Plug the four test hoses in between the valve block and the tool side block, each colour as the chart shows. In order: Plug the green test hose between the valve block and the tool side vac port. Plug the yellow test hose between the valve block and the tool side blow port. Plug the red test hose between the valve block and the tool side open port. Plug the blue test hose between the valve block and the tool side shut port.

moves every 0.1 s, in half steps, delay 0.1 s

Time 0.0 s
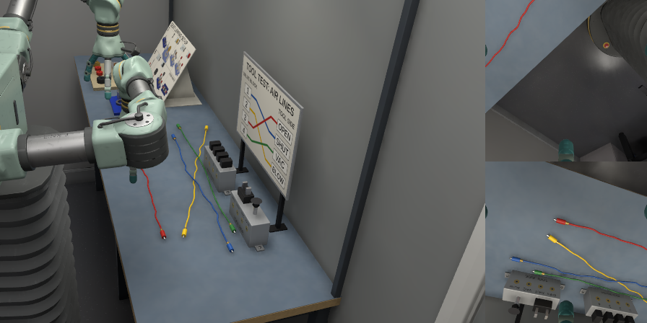C531 R444675533500600500487500599142t500418647i571541647m429541647e460620464 L415650598500600500513500401142t500582647i571459647m429459647e356578634

R497498497 L497498497
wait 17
Rt500501500i499500500m501500500 Lt500499500i499501500m501500500
R499500497t500509500i492496500m508496500 L499500497t500491500i492505500m508505500
R499502497t500508502i495497502m505497502 L499502497t500488500i490506500m510506500
Rt500515504i480488505m520488505 Lt500489500i490506500m510506500
Rt500502499i498498499m502498499 Lt500492500i491505500m509505500
Rt500499498i501500498m499500498 Lt500494500i490505500m510506500
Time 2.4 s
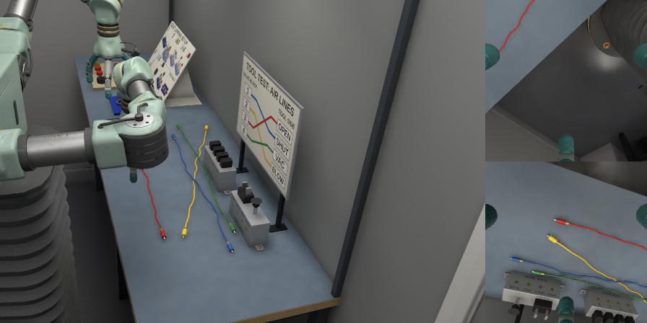C531 R444675533500600500487500599134t500426648i565538648m435538648e460620464 L415651599500600500513500401129t500572647i563464647m437464647e356579634

Rt500496497i506503496m494503496 Lt500495500i490505500m510506500
Rt500501500i503502499m497502499 Lt500495500i490505500m510505500
Rt500515502i480489502m520489502 Lt500493500i490506500m510506500
Rt500502500i499500500m501500500 Lt500492500i490506500m510506500
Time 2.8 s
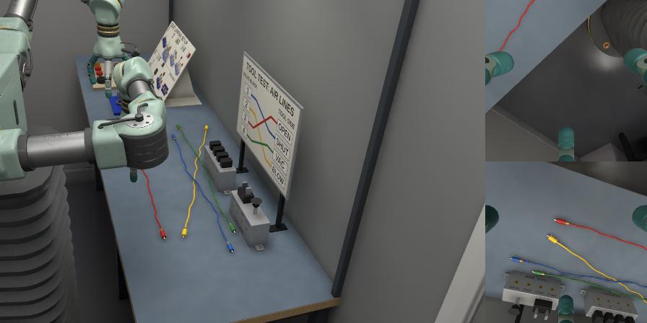C531 R444675533500600500487500599128t500428647i562536647m438536647e460620464 L415651599500600500513500401104t500564647i550471647m450471647e356579634

R497498497t500509500i489494501m511494501 L495496496t500492500i490506499m510506499
R495496496t500493498i509505498m491505498 L495494496t500492500i490506495m510506495
Lt500492499i490506490m510506490
Lt500491500i489507487m511506487
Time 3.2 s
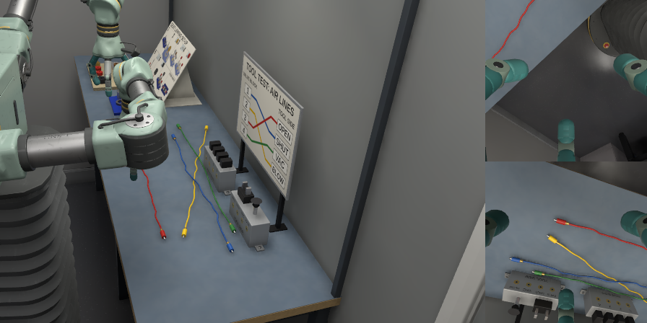C531 R444675533500600500487500599109t500436648i554531648m446531648e460620464 L415651598500600500513500401079t500554647i538478646m462478646e356579634

Lt500489496i490506490m510506490
Lt500488493i490506495m510505495
Lt500488489i491505498m509505498
L497498497t500488489i495503499m505503499
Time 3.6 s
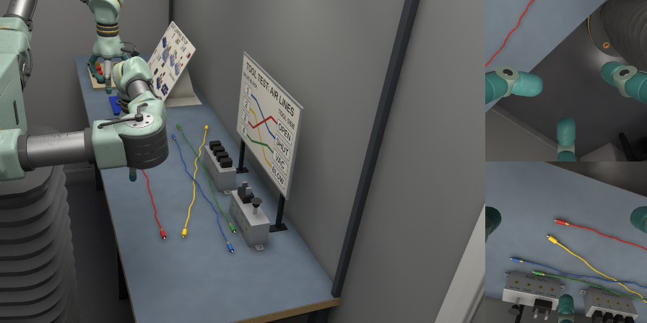C531 R444675533500600500487500599125t500430646i561535647m439535647e460620464 L415650598500600500513500401051t500541643i525485633m475485633e356579634

Lt500490493i496503500m504503500
R497498497502498501500 Lt500492496
R494498498501496503500 Lt500494499i498501500m502501500
R490500498502492505500e501500498 Lt500495500
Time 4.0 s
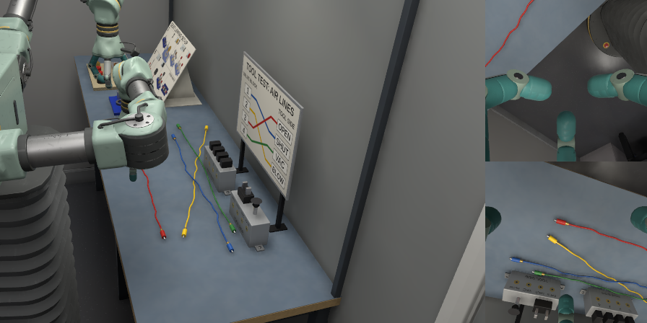C531 R444675533500600500487500599125t500430646i561535647m439535647e460620464 L415651598500600500513500401033t500528633i519489633m480489633e356579634

R487500499504486506500e501498492 Lt500496500
R483500500507482509500e501494487 Lt500497499i498501499m502501499
R478502500510478512500e501498485 Lt500495498i495503497m505503497
R474500501511474515500e501498485 Lt500499499i499501499m501501499
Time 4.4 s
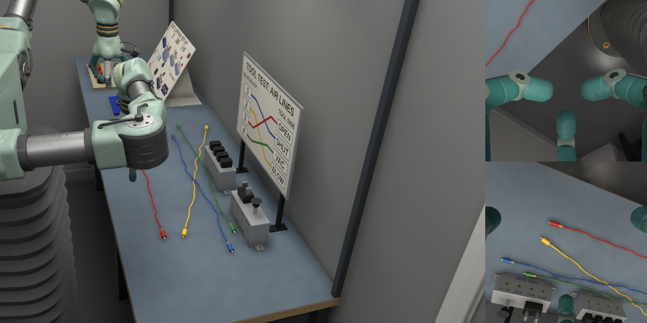C531 R442675533496600502480497598125t500430646i561535647m439535647e460620463 L415651598500600500513500401028t500523633i518490633m482489633e356579634

R471498502515472516500e501498485 Lt500500501i501499501m499499501
R466498504516470519500e501496479
R462496505522468521500e501498481 Lt500500501
R459492508526466523500e501496475
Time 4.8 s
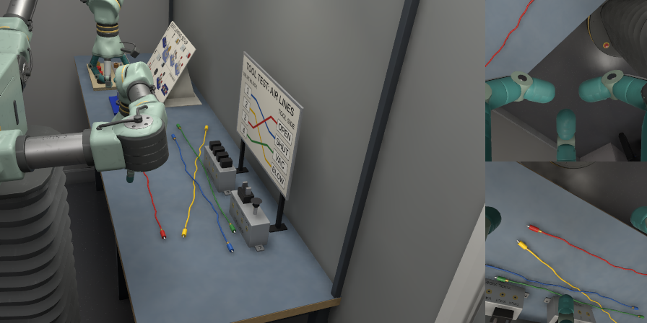C531 R437676534485599508465487593125t500430646i561535647m439535647e460619460 L415650598500600500513500401025t500521632i517490632m483490632e356579634

R455488511529466524500e502498473
R455482513533466525500e501494470
R453476516539468526500e501498470
R454470521544472525500e500496466
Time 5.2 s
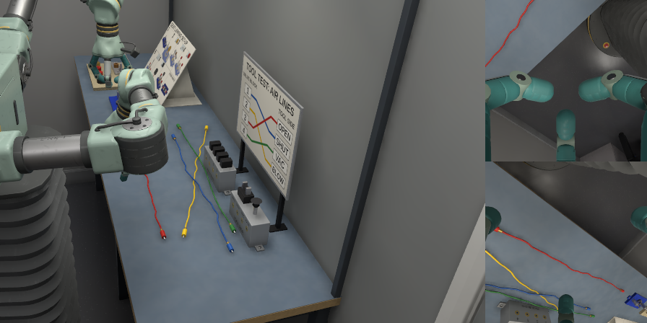C531 R430675536471594518452470582125t500430646i561535647m439535647e460618456 L415650598500600500513500401026t500521633i518490633m482489633e355579634

R457462524548476525500e500494461
R462454526553480524500e499496463
R470446529558486522500e498496461
R481440533559494520500e498498461
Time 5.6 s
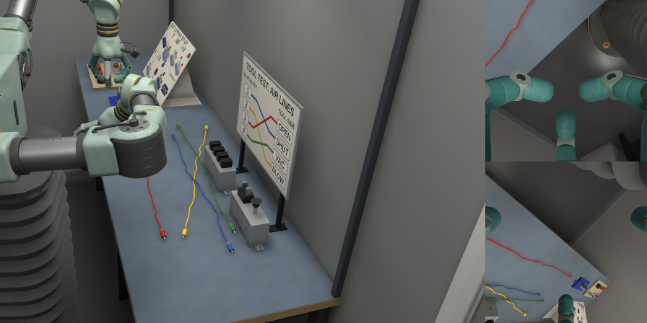C531 R421668541451579537446440559125t500430646i561535647m439535647e460617450 L415651598500600500513500401026t500521633i518489633m482489633e355579634

R495436535560504516500e496496460
R512432537562512511500e496498456
R531430535562520506500e494496453
R550432532559530501500e494500455
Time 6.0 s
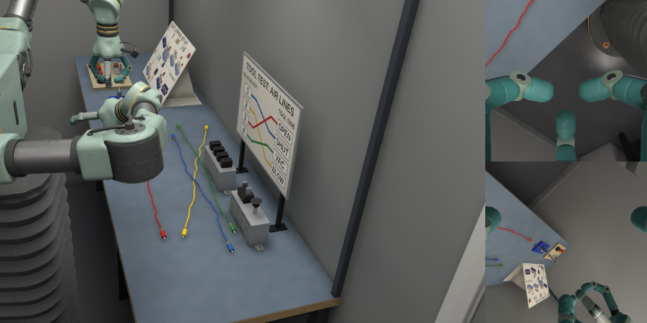C531 R420657548444556561453418533125t500430646i561535647m439535647e459615443 L415651598500600500513500401026t500521633i518489633m482489633e355579634

R571438527553538496500e493500457
R592448518547546490500e492500454
R609460507538554484500e491500452
R622474493529560481500e489500455
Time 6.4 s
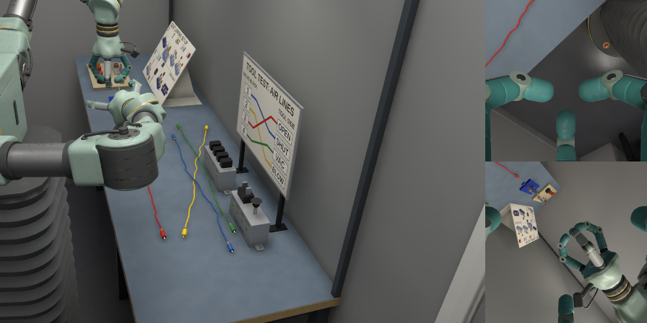C531 R429647554456535583457411515125t500430646i561535647m439535647e458614435 L415650598500600500513500401026t500521633i518489633m482489633e355579634

R633490476517564477500e488500453
R640508457506566474500
R641526438494568472500e486498458
R638540420481568471500e485496460
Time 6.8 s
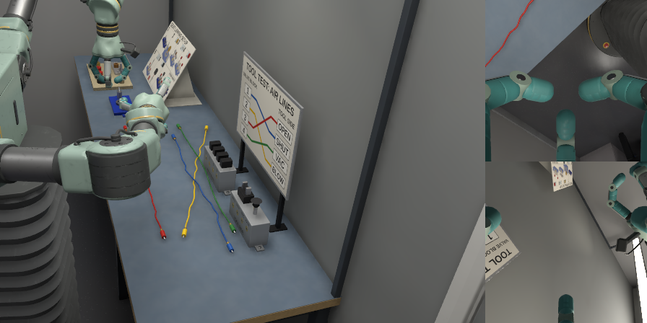C531 R455643553497523597451415519125t500430646i561535647m439535647e456613427 L415651598500600500513500401026t500521633i518489633m482489633e355579634

R628554401469566473500e485500456
R618568382458562475500e484498458
R600578367448556480500e483498459
R581582355440548484500e483498461
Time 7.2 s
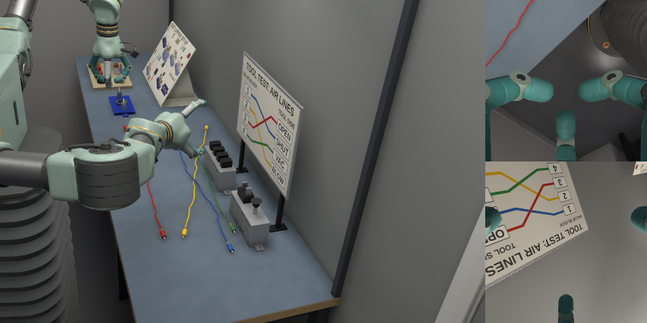C531 R477650540534532589450426545125t500430646i561535647m439535647e453613419 L415651598500600500513500401026t500521633i518489633m482489633e355579634

R561586346434542488500e483498466
R539584341427536494500e484496468
R519582338425528499500e484494470
R502574338423522505500e484496470
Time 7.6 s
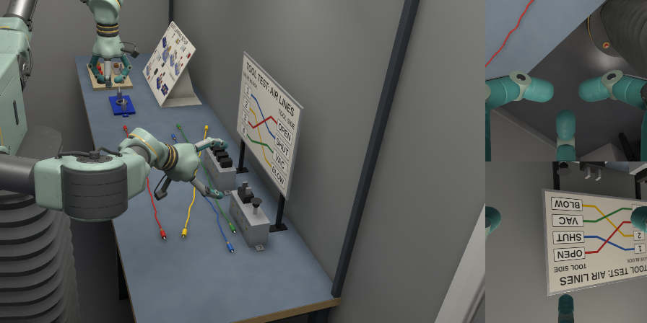C531 R494668511561556555463458583125t500429646i561535647m439535647e450613411 L415650598500600500513500401026t500521633i518489633m482489633e355579634

R487568343426514510500e483496472
R474560349428508515500e484498475
R464550358430504521500e485498477
R456540368434500522500e487498482
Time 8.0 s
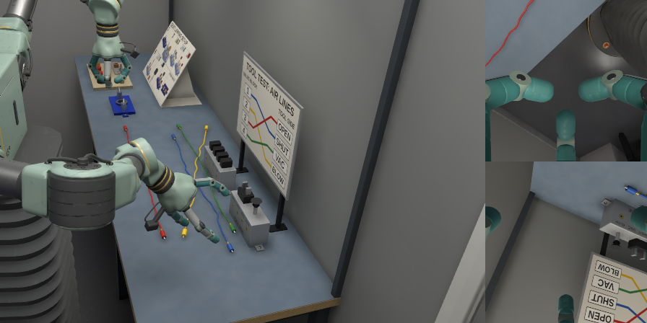C531 R494680486563574524472493596125t500429646i561535647m439535647e447613405 L415651598500600500513500401026t500521633i518489633m482489633e355579634

R450532378439496526500e487500482
R448524390445494526500e489500485
R448518401449492528500e490500486
R450514412455490528500e492502488
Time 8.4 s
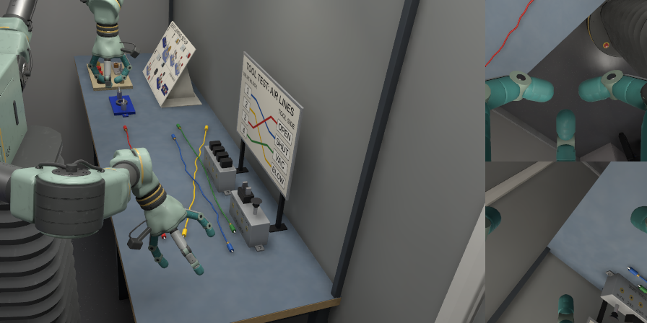C531 R485688459551585490469529590125t500430646i561535647m439535647e444612401 L415650598500600500513500401026t500521633i518489633m482489633e355579634

R454508425460490526500e492502486
R458504435467490524500e493502491
R463502445471490521500e495500492
R468500456476490519500e496500494
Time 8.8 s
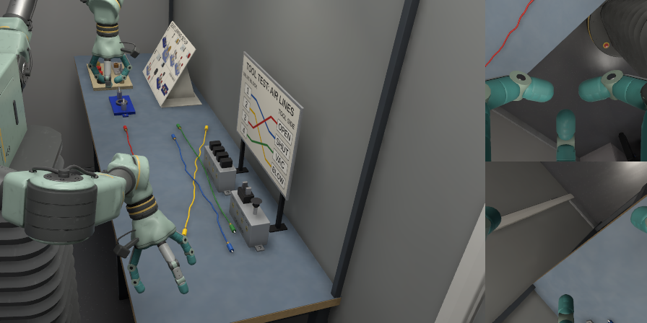C531 R477691445539587471458545579125t500430646i561535647m439535647e442613398 L415650598500600500513500401026t500521633i518489633m482489633e355579634

R473500464481492516500e497502497
R480498473487494512500e497498497
R486498482490498509500e501504498
Re502502501
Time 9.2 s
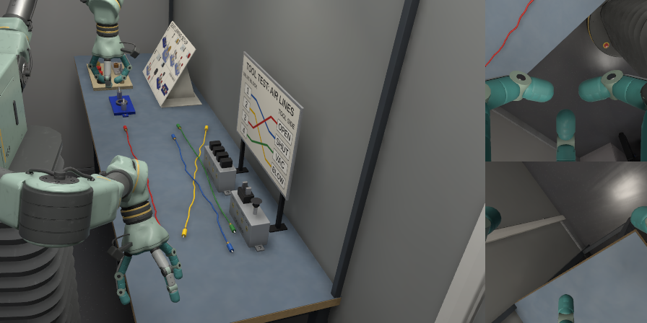C531 R472691438532587462449550570125t500430646i561535647m439535647e441613396 L415651598500600500513500401026t500521633i518489633m482489633e355579634

hold
R498498499500500500500
hold
hold
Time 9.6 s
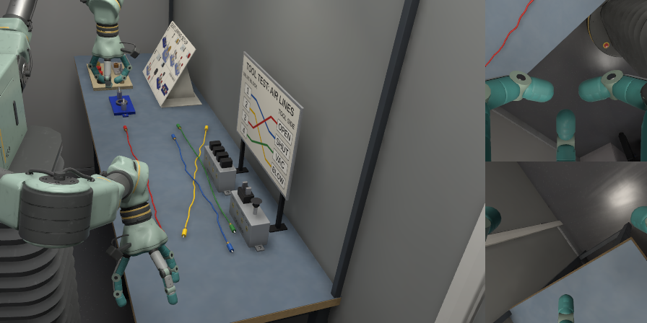C531 R471691436530587460448550569125t500430646i561535647m439535647e441613396 L415651598500600500513500401026t500521633i518489633m482489633e355579634

hold
hold
hold
R497498501
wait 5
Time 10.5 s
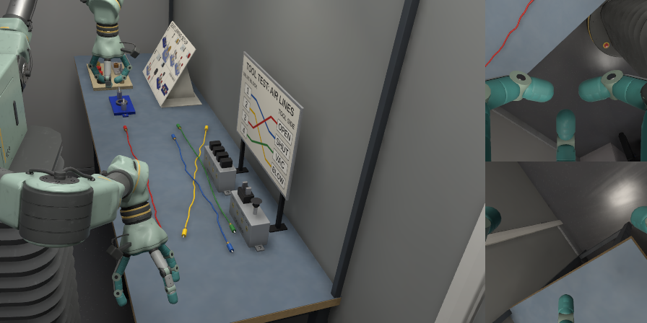C531 R471691437530587460448550569125t500430646i561535647m439535647e441613397 L415650598500600500513500401026t500521633i518489633m482489633e355579634

L497498497498498499500
L497500492493498497500e499502502
L499502487486494497500e495506507
L498502482481492495500e490512509
L498504476476490495500e487518512
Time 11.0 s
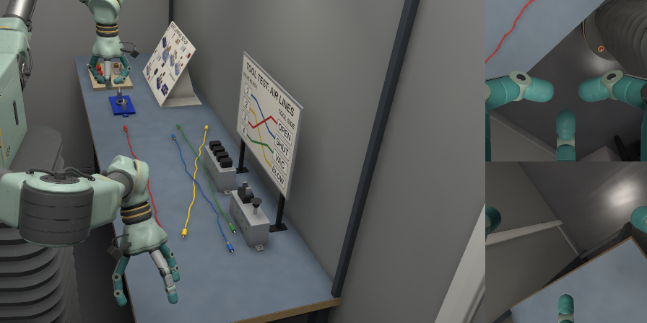C531 R471691437530587460448550569125t500430646i561535647m439535647e441613397 L415651597501600496514496401026t500521633i518489633m482489633e354579635

L501504470471488493500e484524515
L503502465462484492500e481530516
L509498459457480490500e478536519
L513494454450476490500e475542520
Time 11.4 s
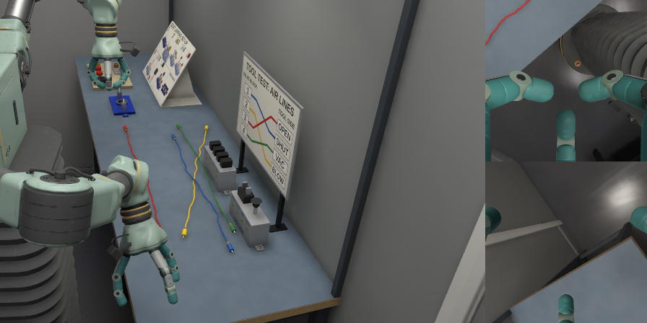C531 R471691437530587460448550569125t500430646i561535647m439535647e441613397 L416652591506597477522476406026t500521633i518489633m482489633e351583637

L519486450445474488500e474548522
L526478448440470488500e476554525
L534470449434466488500e477560526
L542462452430464488500e482566525
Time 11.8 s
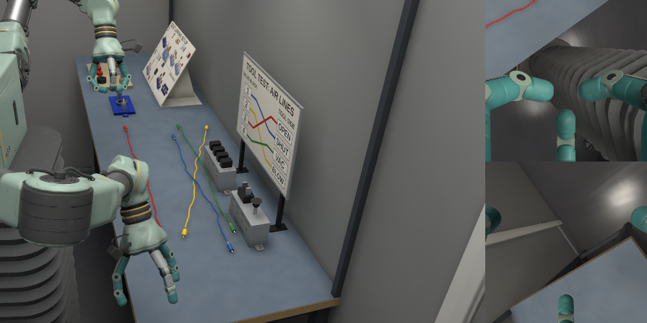C531 R471691437530587460448550569125t500430646i561535647m439535647e441613397 L421649582519584449533445423026t500521633i518489633m482489633e346591641

L550454459424460491500e484572526
L558446466421456494500e490578526
L564442477420452497500e497584525
L573440489418450501500e506588524
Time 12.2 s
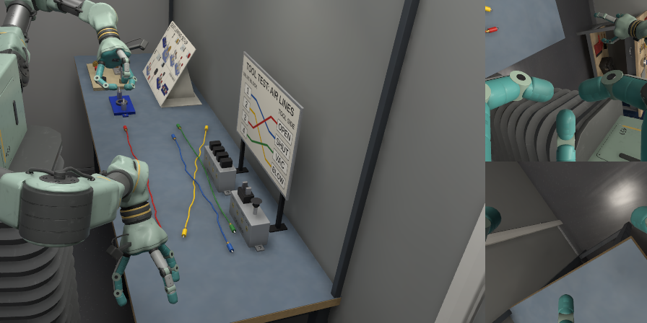C531 R471691437530587460448550569125t500430646i561535647m439535647e441613397 L431641574539553425544417465026t500521633i518489633m482489633e342603645

L578446504416448507500e514590520
L584456515416448513500
L587472525417448522500
L591492530418450529500
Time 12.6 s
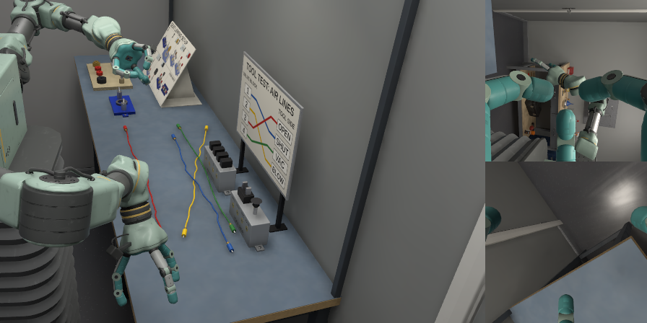C531 R471691437530587460448550569125t500430646i561535647m439535647e441613397 L445631575562516423550416523026t500521633i518489633m482489633e344618649

L593514531421450538500
L591540526429452546500
L584566515436456555500
L578586504446460559500e581554495
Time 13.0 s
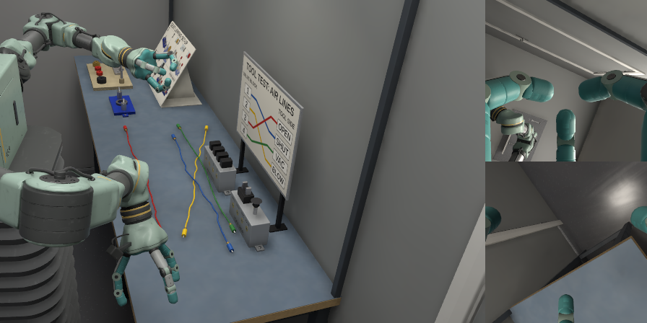C531 R471691437530587460448550569125t500430646i561535647m439535647e441613397 L462634581581500441551450570026t500521633i518489633m482489633e352631650

L569600494459464562500
L556606487472466562500
L542614480484470565500e589518487
L525620473493474564500e590506483
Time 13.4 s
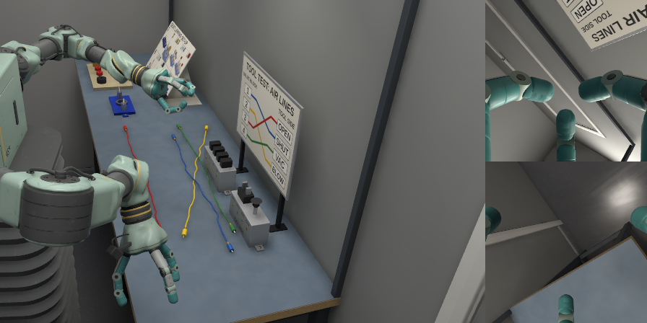C531 R471691437530587460448550569125t500430646i561535647m439535647e441613397 L475652582589519458545489589026t500521633i518489633m482489633e365640649

L509618471504476563500e591496481
L493614474512480564500e587488480
L480606480519482563500e586480477
L468598488527486559500e583474474
